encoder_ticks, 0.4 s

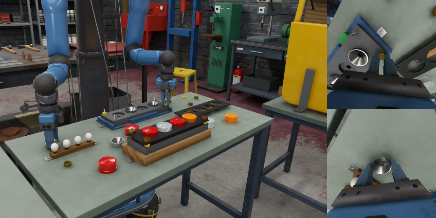R joints 22 -3 99 0 -97 -88, 396 -342 23, 0 0 -100, -91 41 0, 52. L joints 5 -24 122 0 -98 -49, 285 233 51, 0 0 -100, 69 72 0, 17. Torso joints 769. Base. Camera 1415 -510 525, -79 51 -35, 53 85 3
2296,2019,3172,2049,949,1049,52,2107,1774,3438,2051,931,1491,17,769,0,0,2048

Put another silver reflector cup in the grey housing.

2296,2020,3172,2049,951,1050,46,2107,1775,3431,2051,938,1491,32,769,0,0,2048
